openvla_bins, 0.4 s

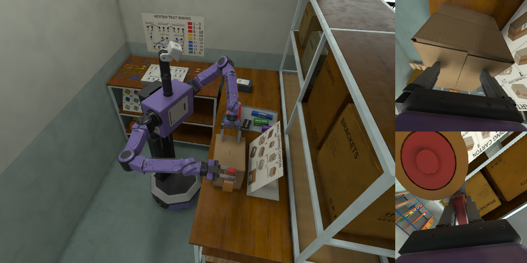R 165 201 1089, 99 15 6, 13 -95 28, 26. L 204 46 1417, -5 96 28, 99 8 -10, 94. Base. Camera 1276, -1 -69 -72

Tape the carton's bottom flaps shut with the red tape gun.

135 80 144 80 123 134 0 128 128 128 128 128 128 255 128 128 128
